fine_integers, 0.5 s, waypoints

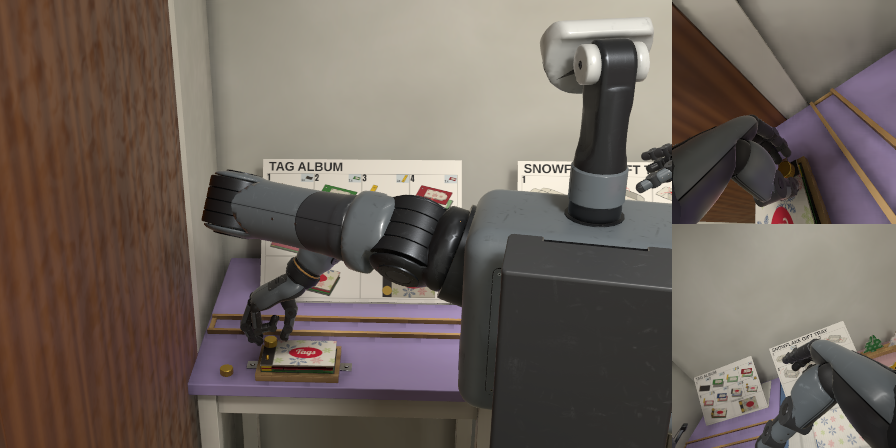R 489 -92 1213, 12 86 -50, 99 -15 -1, 96, tips 17 -13 122, 29 106 123, 6 107 125, -18 107 121. L 442 543 852, -1 0 -100, 32 -95 0, 30, tips 17 -24 123, 26 -70 125, 6 -70 125, -13 -40 67. Base. Camera -1015 39 1787, 88 23 -42, 25 -97 -1
48947,-9248,121289,-17223,-14788,-9827,9600,1684,-1270,12194,2906,10597,12349,560,10701,12461,-1797,10680,12108,44229,54299,85152,-30952,-5154,90,2985,1695,-2376,12346,2562,-6999,12458,560,-7023,12458,-1310,-4029,6721,0,0,0

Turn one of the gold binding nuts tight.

48949,-9254,121290,-17221,-14785,-9830,9600,1682,-1267,12195,2905,10593,12351,560,10697,12462,-1797,10676,12109,44238,54278,85130,-30956,-5168,90,1779,1701,-2986,12346,2524,-6098,12461,560,-6719,12471,-1313,-4037,6722,1,0,0
